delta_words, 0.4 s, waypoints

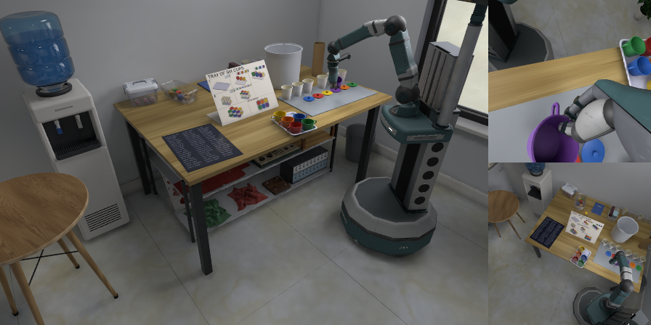R 526 797 1985, 26 81 53, -30 59 -75, 0, tips 15 41 123, 20 54 125, 4 52 125. Base. Camera 1678, -2 56 83, 100 4 0

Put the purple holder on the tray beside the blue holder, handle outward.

R left 33 near 21 tipnear 1 cw 33 tipright 4t501511496i500491496m500496498 B500500500
